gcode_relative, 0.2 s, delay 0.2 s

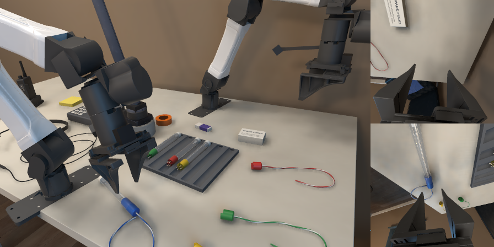R 236 -227 62, 39 -2 -92, 8 100 2, 42. L 397 294 124, -1 -1 -100, -8 100 -1, 75. Camera 611 -447 387, -61 66 -44, 75 66 -6

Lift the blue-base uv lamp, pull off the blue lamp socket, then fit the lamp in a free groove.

T1 G91 G1 X-1.0 Y-1.5 Z-5.1 A-0.1 B-0.6 C-0.7 S39.1
